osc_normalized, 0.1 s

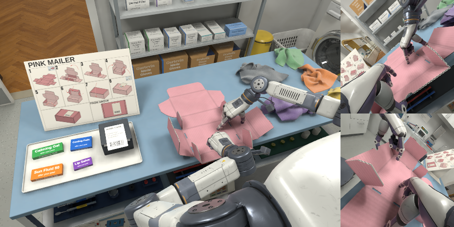R 554 -166 12, 1 1 -100, 1 100 1, 74, tips 15 -15 121, 15 104 124, 6 44 74, -10 40 66, -21 39 59. L 439 -41 46, 27 -2 -96, -96 7 -27, 48, tips 16 -5 119, 14 -93 123, 6 -44 74, -10 -40 66, -22 -39 60. Base. Camera -1 325 833, 64 -23 -74, -33 -94 1

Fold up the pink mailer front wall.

[0.000, 0.000, 0.000, 0.000, 0.000, 0.000, -0.24, 0.000, 0.000, 0.000, 0.008, -0.002, 0.001, 0.000, 0.000, 0.000, 0.000, 0.000, 0.000, 0.000, 0.000, 0.000, 0.037, 0.003, 0.020, 0.007, 0.065, 0.011, -0.48, 0.007, -0.012, 0.003, 0.000, 0.000, 0.000, 0.000, 0.000, 0.000, 0.000, 0.000, 0.000, 0.000, 0.000, 0.000, 0.000, 0.000, 0.000]
